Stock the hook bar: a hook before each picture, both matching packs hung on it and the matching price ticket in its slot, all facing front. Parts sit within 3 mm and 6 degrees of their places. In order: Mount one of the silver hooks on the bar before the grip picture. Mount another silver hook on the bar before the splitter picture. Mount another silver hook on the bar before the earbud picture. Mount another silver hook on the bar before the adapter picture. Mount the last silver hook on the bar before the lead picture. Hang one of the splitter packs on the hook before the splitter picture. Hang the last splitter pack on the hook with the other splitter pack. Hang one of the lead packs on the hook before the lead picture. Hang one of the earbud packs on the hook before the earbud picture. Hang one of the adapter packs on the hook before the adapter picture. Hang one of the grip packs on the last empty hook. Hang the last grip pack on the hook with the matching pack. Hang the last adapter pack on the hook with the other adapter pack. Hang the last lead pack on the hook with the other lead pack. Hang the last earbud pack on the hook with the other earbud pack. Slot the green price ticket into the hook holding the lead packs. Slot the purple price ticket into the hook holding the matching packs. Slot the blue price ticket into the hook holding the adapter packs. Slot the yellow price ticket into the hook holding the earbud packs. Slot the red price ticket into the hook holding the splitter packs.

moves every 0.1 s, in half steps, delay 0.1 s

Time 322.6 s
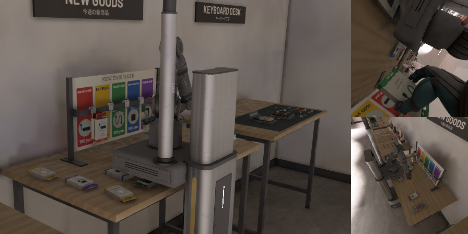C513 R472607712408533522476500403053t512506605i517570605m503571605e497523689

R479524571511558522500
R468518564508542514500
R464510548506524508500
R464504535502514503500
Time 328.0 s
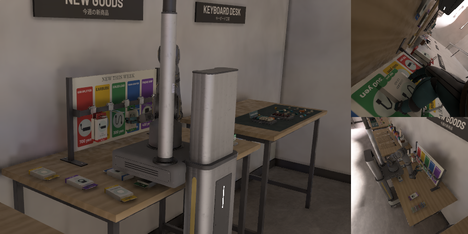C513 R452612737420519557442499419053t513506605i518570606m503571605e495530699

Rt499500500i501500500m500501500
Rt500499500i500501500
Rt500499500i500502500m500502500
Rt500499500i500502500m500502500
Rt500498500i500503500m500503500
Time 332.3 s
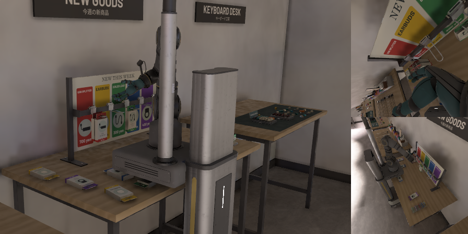C513 R443568690442493419452583527070t512498604i517581606m503581605e495511653

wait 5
R500500503
hold
hold
R493500498508496504500
R486500491518490507500
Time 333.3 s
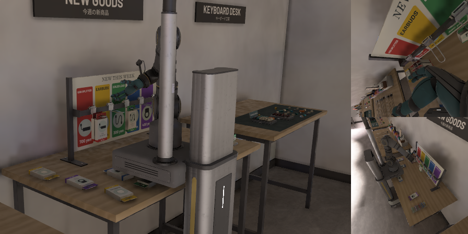C513 R442568689442493419451582528070t512498604i517581606m503581605e495511653

R473500481530480513500
R464502472538472517500
R453506465546466520500
R448510462553462523500
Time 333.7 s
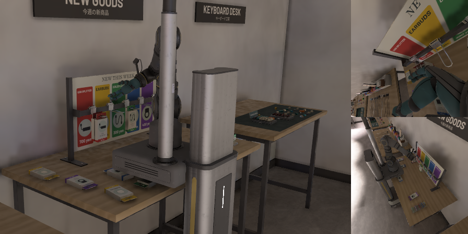C513 R439568686450502413443575534070t512498604i517581606m503581605e495511651

R443512458555458526500
R443516458555458526500
R443520458555456526500
R443524458555456526500
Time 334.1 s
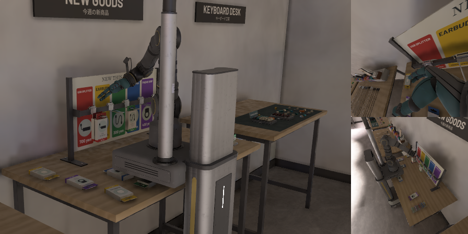C513 R430571679470525408425554539070t512498604i517581606m503581605e494511650

R441528459553456527500
R441530459553456527500
R441534459552454528500
R441538459552454528500
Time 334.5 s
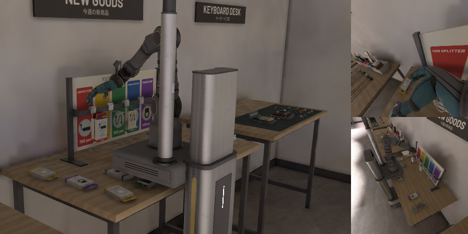C513 R421576672488550414409530530070t512498604i517581606m503581605e493511651

R443540461551452527500
R443544461551452527500
R444546460551452527500
R443548461551452527500
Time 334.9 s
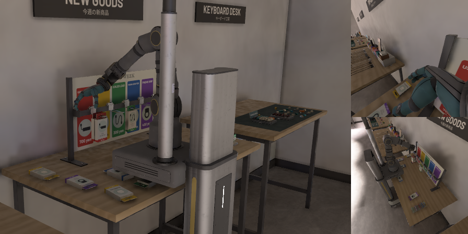C513 R412584666500573432401509509070t512498604i517581606m503581605e490511654

R445550461549450528500
R447552463548448526500
R447554463548448526500
R447556463547448525500
